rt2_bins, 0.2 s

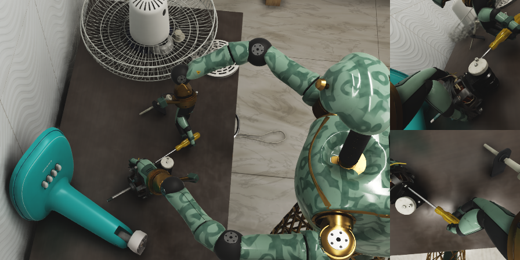R 419 -157 46, -45 79 -43, 28 -33 -90, 1, tips 11 32 104, 17 46 105, 4 44 104. L 531 -36 48, 15 -10 -98, -68 71 -18, 71, tips 3 1 103, 19 -84 106, 4 -81 105. Camera 373 714 1615, 2 -50 -86, -100 -9 3

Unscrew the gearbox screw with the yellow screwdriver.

0 128 128 128 120 122 128 255 128 128 128 128 128 128 128 128 128 128 128 128 128 128 128 78 128 128 128 128 128 128 128 128 128
